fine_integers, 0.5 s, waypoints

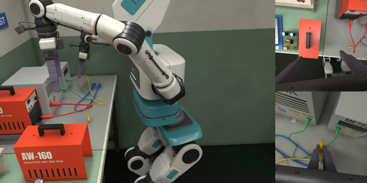R 418 -454 907, 32 -1 -95, -6 -100 -1, 11. L 477 175 1146, 0 0 -100, 0 -100 0, 128. Base. Camera 372 995 1484, -21 -86 -46, -97 25 -4
41792,-45351,90726,30957,-1014,5090,1115,47744,17487,114576,31407,12,5,12800,0,0,0

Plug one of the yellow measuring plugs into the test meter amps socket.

43411,-56271,88016,30412,-3476,5030,22,47762,17497,114561,31413,13,-1,12800,19,-2,0
